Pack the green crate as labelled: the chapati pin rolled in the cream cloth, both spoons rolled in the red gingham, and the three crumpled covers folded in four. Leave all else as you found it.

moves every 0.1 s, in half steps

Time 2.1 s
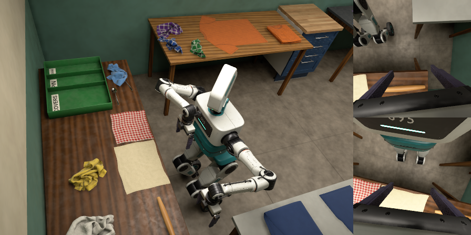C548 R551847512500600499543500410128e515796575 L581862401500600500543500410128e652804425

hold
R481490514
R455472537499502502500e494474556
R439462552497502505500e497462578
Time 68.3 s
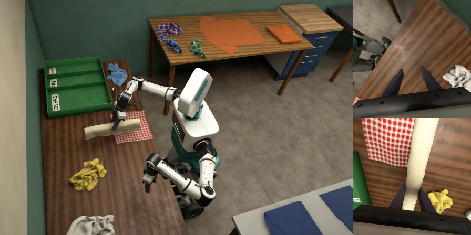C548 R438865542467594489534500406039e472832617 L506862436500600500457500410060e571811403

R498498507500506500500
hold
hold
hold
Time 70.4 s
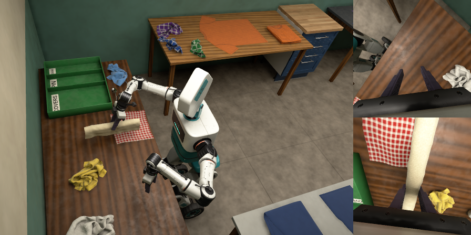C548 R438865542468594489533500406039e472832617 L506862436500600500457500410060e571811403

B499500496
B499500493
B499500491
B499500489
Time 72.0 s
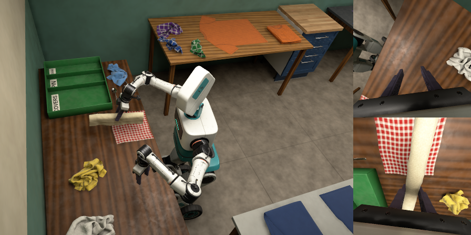C548 R442865563466594494519500402039e487832632 L494862448500600500444500417060e554811406

B500500496
hold
B500500498
B500500496
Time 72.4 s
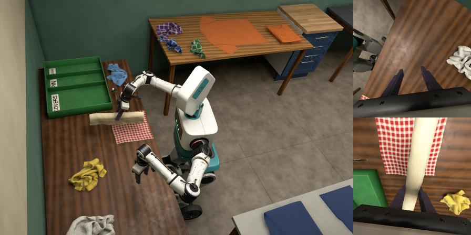C548 R442865564466594494518500402039e487832633 L493862449500600500443500418060e552811406

B499500493
B499500490
B499500488
B499500487
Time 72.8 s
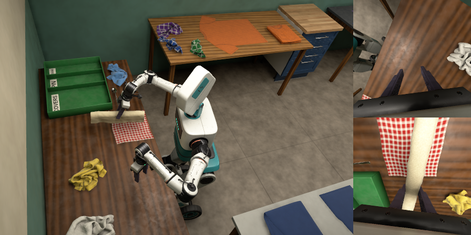C548 R443865568466594495515500401039e490832636 L491862452500600500441500419060e549811407

B498500486
B498500484
B499500484
B499500484
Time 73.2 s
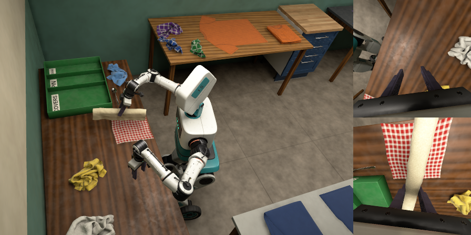C548 R446865575466594497510500401039e496832640 L488862456500600500437500422060e543811409

B499500484
B499500485
B499500486
B499500488
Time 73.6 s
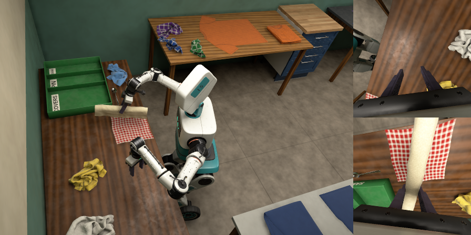C548 R448865581466594498506500400039e501832644 L485862461500600500434500425060e538811410

B499500490
B499500492
B499500494
hold
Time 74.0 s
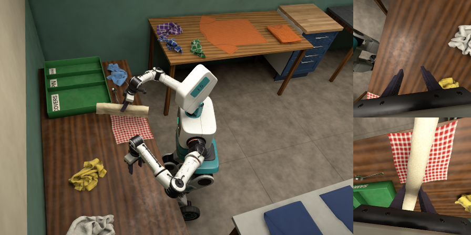C548 R449865584466594499503500400039e504832646 L483862463500600500432500427060e535811412

B500500499
B500500497
B500500495
B499500493
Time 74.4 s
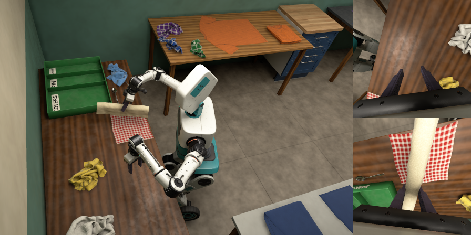C548 R450865586466594499502500400039e505832646 L482862464500600500431500428060e534811412

B499500490
B499500488
B499500487
B499500485
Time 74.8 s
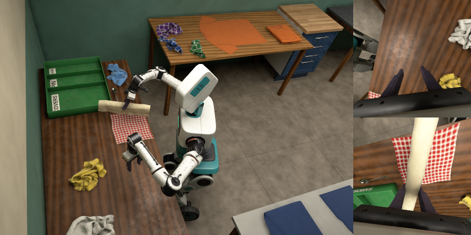C548 R452865590466594501499500400039e510832649 L480862467500600500429500430060e530811414

B498500484
B498500484
B499500484
B499500484
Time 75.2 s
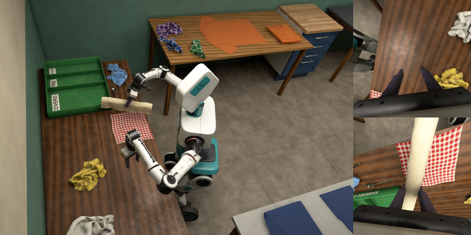C548 R456865597466594502494500400039e516832652 L478862473500600500425500434060e524811416

B499500485
B499500487
B499500488
B499500490
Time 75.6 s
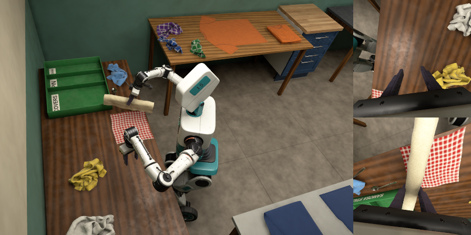C548 R458865602466594504489500401039e521832655 L475862477500600500422500437060e520811419

B499500492
B499500494
hold
B500500499
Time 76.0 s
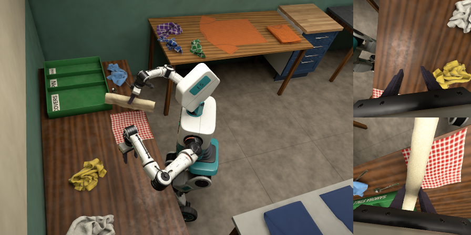C548 R460865604466594504488500401039e524832656 L474862479500600500421500439060e518811420

B500500498
B500500495
B499500492
B499500490
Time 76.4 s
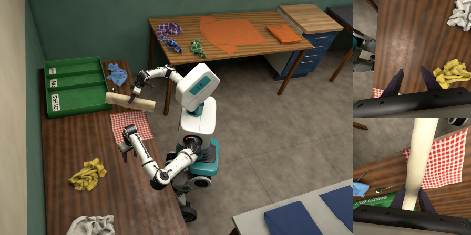C548 R461865606466594505486500401039e526832657 L474862481500600500420500440060e516811421

B499500488
B499500487
B499500485
B499500484
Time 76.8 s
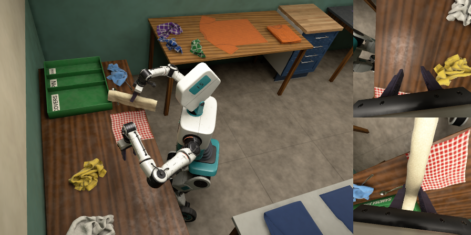C548 R464865611466594506482500402039e531832659 L472862485500600500418500443060e512811424

B498500484
B498500484
B499500484
B499500485
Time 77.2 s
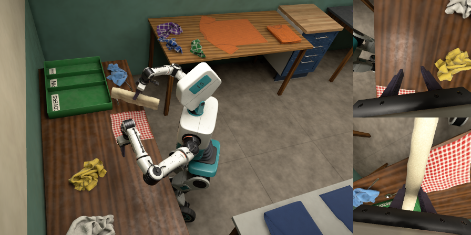C548 R469865616467594508477500403039e538832661 L470862491500600500415500447060e507811427

B499500487
B499500488
B499500490
B499500492
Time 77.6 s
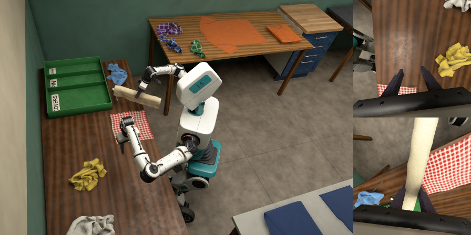C548 R472865621467594509474500404039e543832663 L469862495500600500413500450060e503811430

B499500495
hold
B500500499
B500500497
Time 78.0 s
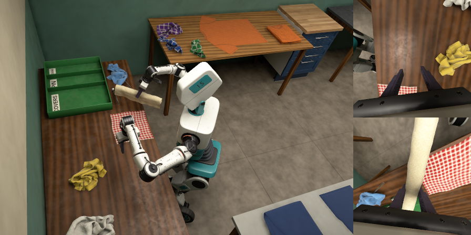C548 R473865622467594510473500404039e545832663 L469862496500600500413500451060e502811431

B500500494
B499500492
B499500490
B499500488
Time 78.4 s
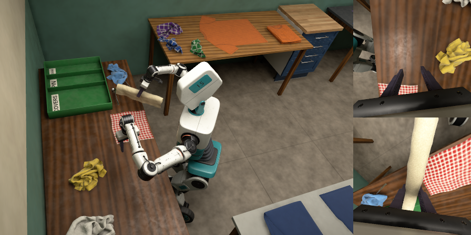C548 R476865624467594510470500404039e548832664 L468862499500600500412500453060e500811433

B499500486
B499500485
B499500485
B498500484
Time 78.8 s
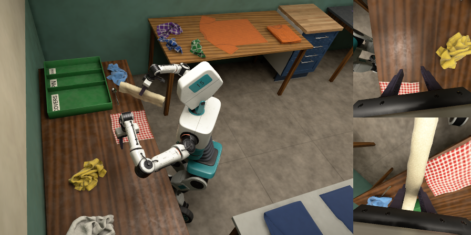C548 R480865629468594512466500406039e554832666 L467862504500600500410500457060e496811437

B498500484
B499500484
B499500485
B499500487
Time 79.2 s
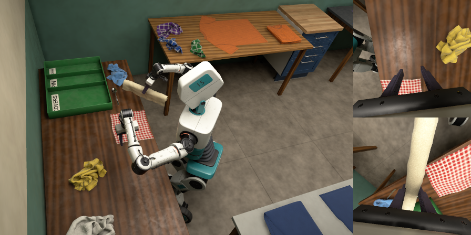C548 R485865634469594513461500408039e561832667 L466862509500600500408500462060e492811441

B499500489
B499500490
B499500492
B500500495
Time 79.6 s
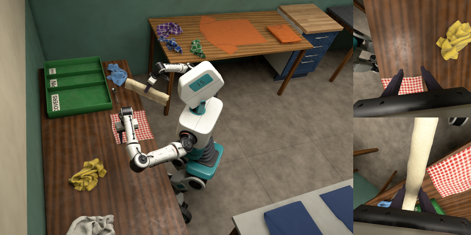C548 R489865637469594514459500409039e565832667 L465862513500600500406500465060e489811444

hold
B500500499
B499500497
B499500494
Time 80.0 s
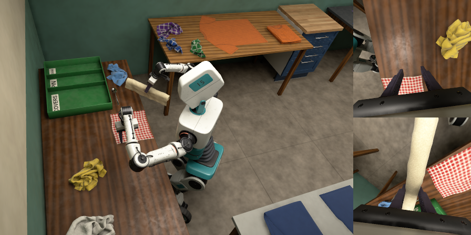C548 R490865637469594515458500409039e566832667 L465862514500600500406500466060e488811445

B499500492
B499500490
B499500488
B499500486
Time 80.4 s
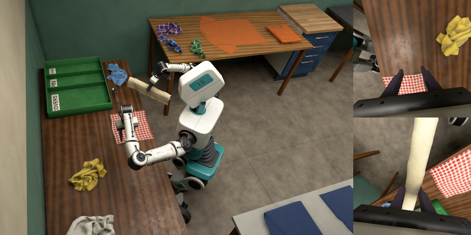C548 R493865640470594516455500411039e571832668 L465862517500600500405500468060e486811447

B499500485
B499500484
B498500483
B498500484
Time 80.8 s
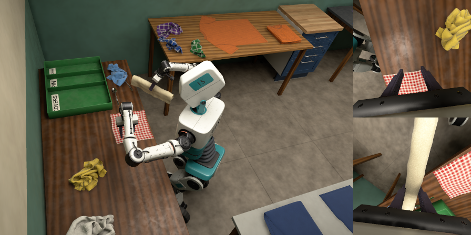C548 R499865644470594517451500413039e578832668 L464862523500600500404500473060e482811452

B499500485
B499500485
B499500486
B499500489
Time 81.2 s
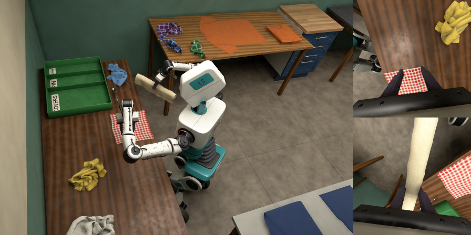C548 R504865648471594518447500415039e584832668 L464862529500600500403500478060e479811457

B499500491
B499500493
B500500495
hold
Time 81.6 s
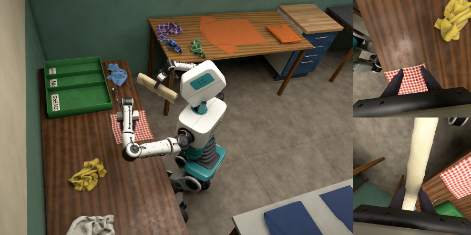C548 R507865650472594519445500417039e588832668 L465862531500600500402500480060e477811459

B500500499
B499500497
B499500494
B499500491
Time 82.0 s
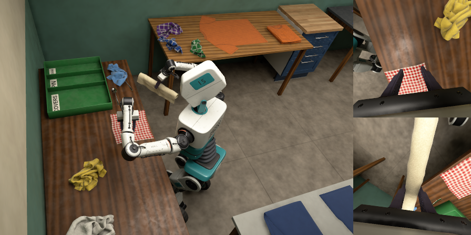C548 R509865650472594519444500417039e589832668 L465862532500600500402500481060e477811460

B499500489
B499500487
B499500486
B499501485
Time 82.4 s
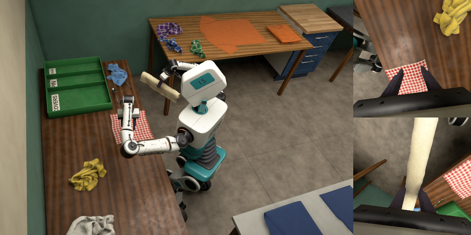C548 R513865653473594520441500419039e595832667 L465862537500600500401500485060e474811464

B499501484
B498500484
B498499484
B499500485
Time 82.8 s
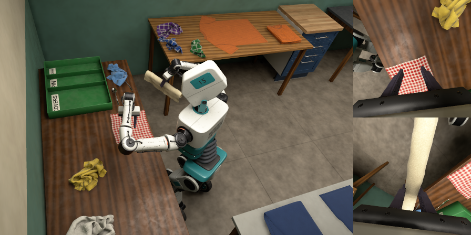C548 R520865656474594522437500422039e602832667 L466862543500600500401500490060e471811470

B499500486
B499500487
B499500489
B499500491
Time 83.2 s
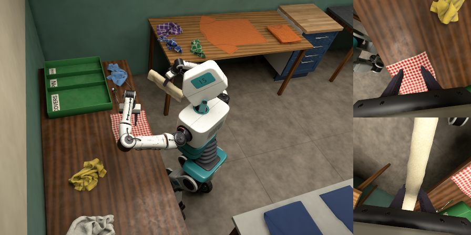C548 R525865659474594523434500425039e607832666 L466861547500600500400500494060e469811474

B499500493
hold
B500500499
B500500498
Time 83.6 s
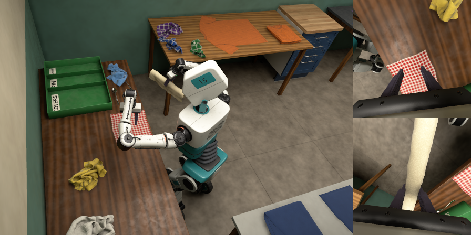C548 R527865659475594523433500426039e609832665 L467862549500600500400500495060e468811476

B500500496
B500500493
B499500491
B499500489
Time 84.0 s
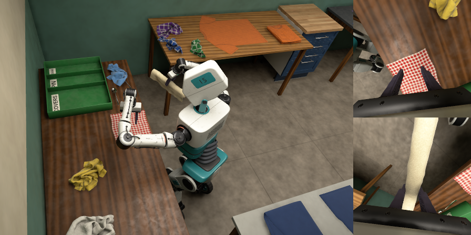C548 R529865660475594524431500427039e612832665 L467862551500600500400500497060e467811478

B499500487
B499500485
B498500485
B498500484
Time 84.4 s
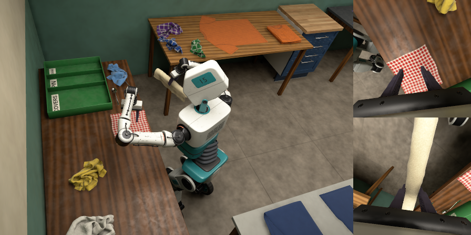C548 R535865663476594525428500430039e618832663 L468862556500600500400500501060e465811483

B499500484
B499500484
B499500485
B499500486
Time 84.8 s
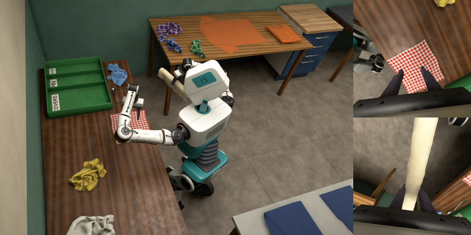C548 R542865665478594526425500434039e625832661 L470862562500600500400500506060e463811489

B499500487
B499500489
B499500492
B499500494
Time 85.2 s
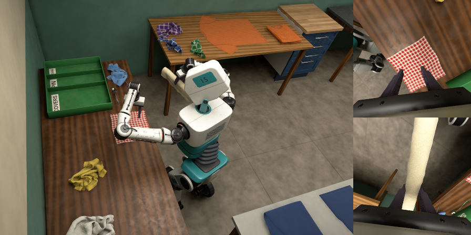C548 R547865666478594527423500437039e629832660 L471862565500600500400500510060e462811493

hold
B500500499
B500500498
B500500494
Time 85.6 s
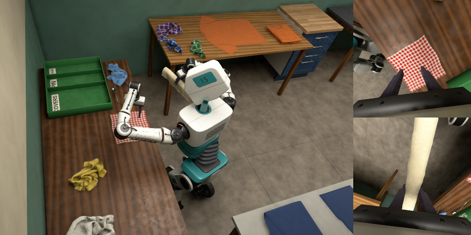C548 R548865666479594527422500437039e630832659 L471862566500600500401500511060e462811494

B499500491
B499500488
B499500486
B498500483
